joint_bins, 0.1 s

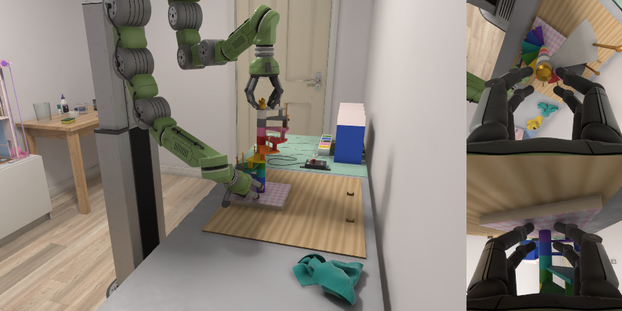R joints 23 1 14 59 85 -104 -164, 467 -146 831, 20 77 -61, -97 26 0, 30, tips 18 -23 147, 18 23 146, -18 23 147, -18 -23 147. L joints -35 15 69 30 64 -153 -50, 494 -94 1124, 0 1 -100, 86 51 0, 35, tips 19 25 146, 18 -26 147, -18 -25 147, -18 25 147. Torso joints 839. Base. Camera 762 -1156 1310, -32 89 -31, 94 33 -1

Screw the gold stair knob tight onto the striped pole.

128 128 128 128 128 128 128 31 128 128 128 128 128 128 128 128 128 128 128 128 128 128 129 127 127 130 127 55 128 126 128 128 130 128 128 130 128 128 126 128 128 128 128 128
